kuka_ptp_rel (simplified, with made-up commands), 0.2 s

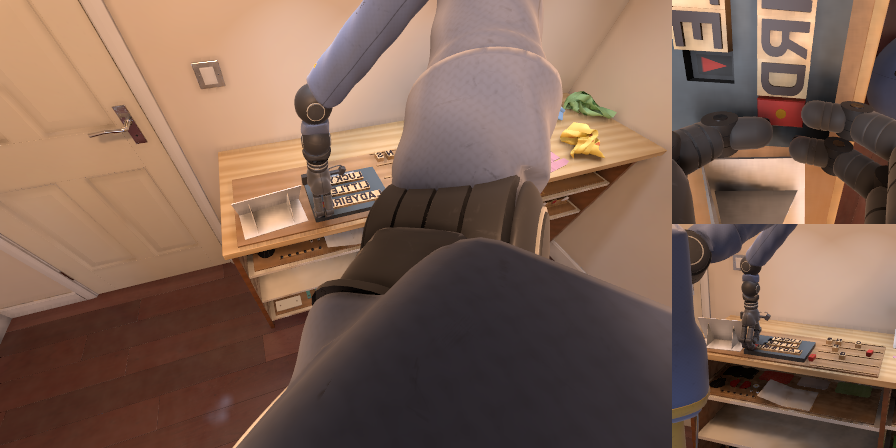R joints -29 119 -12 128 -40 -4 -7, 456 -569 35, 2 -1 -100, -74 67 -2, 16, tips 0 -20 155, 15 22 159, -15 15 159. Torso joints 740. Base. Head -59 51. Camera 92 -72 710, 33 -54 -78, -86 -52 0

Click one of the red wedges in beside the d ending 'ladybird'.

PTP_REL {A1 -0.28, A2 -0.04, A3 0.29, A4 -0.18, A5 -0.02, A6 0.28, A7 0.02}
GRIP(13.8)
